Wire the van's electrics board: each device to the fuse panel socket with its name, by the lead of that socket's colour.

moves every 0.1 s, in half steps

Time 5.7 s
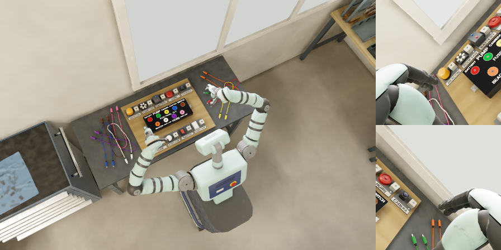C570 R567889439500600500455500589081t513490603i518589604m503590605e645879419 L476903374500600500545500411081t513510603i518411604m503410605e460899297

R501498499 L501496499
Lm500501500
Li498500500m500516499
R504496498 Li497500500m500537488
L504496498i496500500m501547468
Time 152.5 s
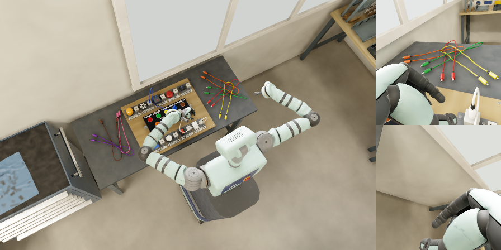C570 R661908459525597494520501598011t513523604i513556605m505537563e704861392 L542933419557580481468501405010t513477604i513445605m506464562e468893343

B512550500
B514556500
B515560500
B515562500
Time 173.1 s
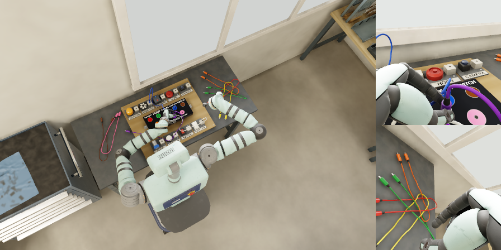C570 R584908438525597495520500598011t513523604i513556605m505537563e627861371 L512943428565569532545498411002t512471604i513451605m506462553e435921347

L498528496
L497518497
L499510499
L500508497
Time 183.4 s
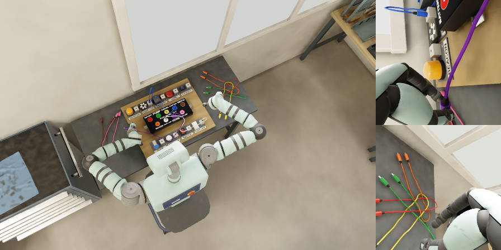C570 R584908438525597494520500598011t513523604i513556605m505537563e627861371 L436950401442580514477500403001t513471604i514452605m505462553e397894331

hold
hold
L499480499498496493500
L497458500498492482500
L500438508496484466500
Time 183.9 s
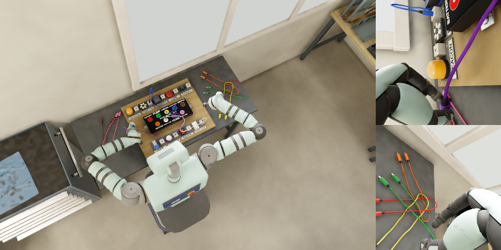C570 R584908438525597494520500598011t513523604i513556605m505537563e627861371 L436946401447584511480500402001t513471604i514452605m505462553e396892330

L505426521492478455500
L516430539495476449500
L524444557499474448500
L529462567500474446500
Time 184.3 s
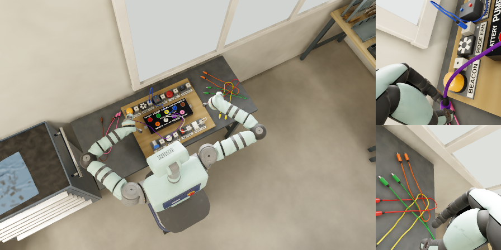C570 R584908438525597495520500598011t513523604i513555605m505537563e627861371 L440932410480598500499500400001t513471604i514452605m505462553e397885332

L532478572503474446500
L533490573509474446500
L535498572512474446500
L534502569513474447500
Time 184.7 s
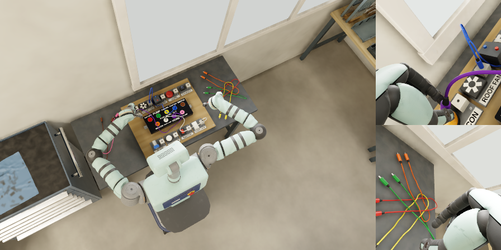C570 R584908438525597495520500598011t513523604i513556605m505537563e628861371 L449929427522598503519499402001t513471604i514452605m505462553e403890339

L534506569516474450500
L531510564518474454500
L528514552517478461500
L522514539514484470500
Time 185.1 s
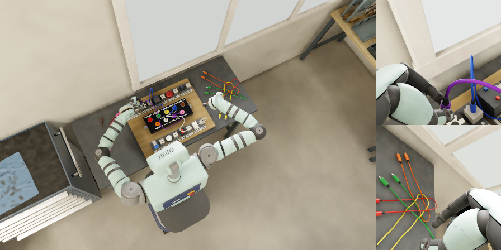C570 R584908438525597495520500598011t513523604i513555605m505537563e628861371 L457931442552583519536499407001t513471604i514452605m505462553e411900344

L514512523510490480500
L506508508505494491500
hold
hold
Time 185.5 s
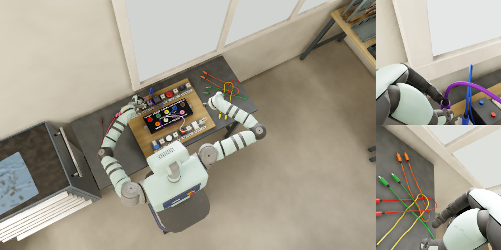C570 R584908438525597495520500598011t513523604i513556605m505537563e628861371 L460933446558577526541499409001t513471604i514452605m505462553e414904344

B500499500
Lt504479491 B500493500
B500481500
B500468500
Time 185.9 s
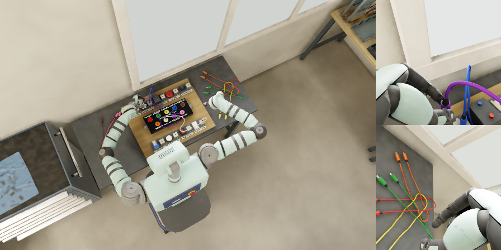C570 R585907439526597495520500598011t513523604i513555605m505537563e631861373 L461933446559577526541499409001t514471604i514452605m505462553e417904346

B501457500
B501448500
B501442500
B501439500
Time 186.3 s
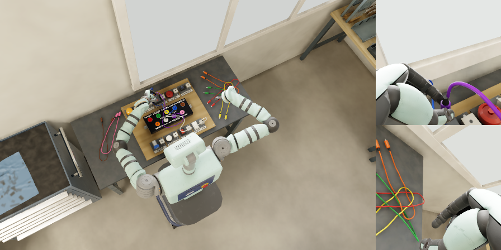C570 R606908451525597494520501598011t513523604i513555605m505537563e650861384 L482933458558577526541499409001t514471604i514452605m505462553e437904357

B501439500
B500443500
B500449500
B501459500
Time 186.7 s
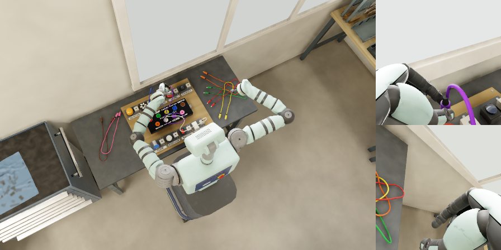C570 R629908463525597494520501598011t513523604i513556605m505537563e672861396 L505933471558577526541499409001t514471604i514452605m505462553e458904369

B501470500
L491498495501500499500 B500483500
hold
hold
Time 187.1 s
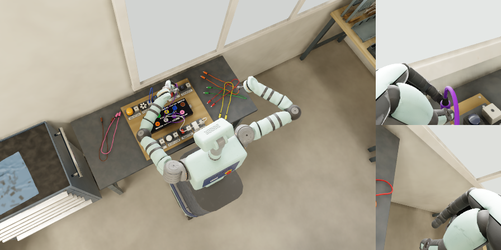C570 R636908468525597494520501598011t513523604i513555605m505537563e680861401 L512933475558577526541500409001t514471604i514452605m505462553e466904373

hold
hold
hold
hold
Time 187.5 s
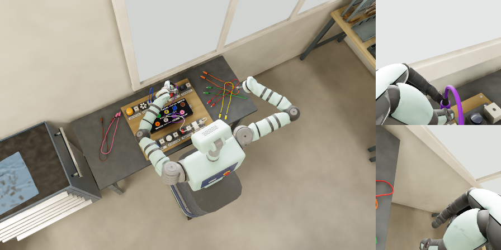C570 R636908467525597495520500598011t513523604i513556605m505537563e680861400 L512933475558577526541500409001t514471604i514452605m505462553e466904373

hold
hold
hold
L498496496
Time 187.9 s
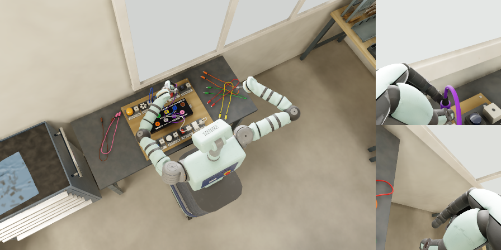C570 R636908467525597495520500598011t513523604i513555605m505537563e680861400 L512933475558577526541500409001t514471604i514452605m505462553e466904373

hold
L504500501501498499500
L506506508504496493500
L506514514505494488500
